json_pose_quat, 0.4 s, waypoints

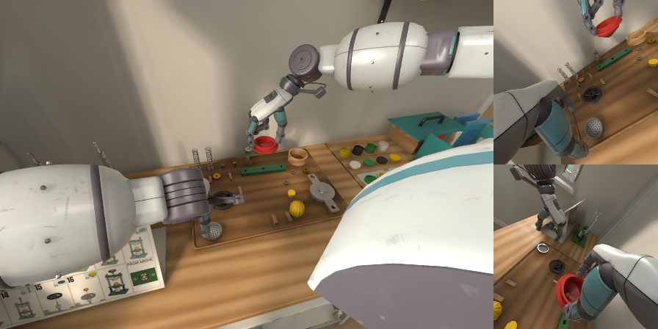R 499 -569 218, 0 -1 -100, 64 77 -1, 43, tips 21 14 153, 21 99 154, 8 55 79. L 500 -281 121, 0 1 -100, -79 62 1, 51, tips 21 -9 153, 21 -106 154, 8 -54 93. Base. Head -52 42. Camera 181 -66 638, 46 -59 -66, -79 -62 0
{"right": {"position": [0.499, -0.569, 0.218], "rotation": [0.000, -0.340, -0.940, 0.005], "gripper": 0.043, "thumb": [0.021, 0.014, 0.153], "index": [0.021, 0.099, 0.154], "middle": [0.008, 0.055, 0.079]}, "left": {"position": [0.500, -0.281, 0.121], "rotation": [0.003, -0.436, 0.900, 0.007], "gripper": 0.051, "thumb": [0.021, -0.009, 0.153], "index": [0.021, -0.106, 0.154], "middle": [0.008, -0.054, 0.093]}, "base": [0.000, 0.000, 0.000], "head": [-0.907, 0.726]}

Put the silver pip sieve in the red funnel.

{"right": {"position": [0.526, -0.459, 0.269], "rotation": [0.000, -0.278, -0.960, 0.000], "gripper": 0.027, "thumb": [0.022, 0.028, 0.152], "index": [0.024, 0.084, 0.154]}, "left": {"position": [0.499, -0.298, 0.065], "rotation": [0.003, -0.420, 0.908, 0.002], "middle": [0.008, -0.055, 0.092]}}
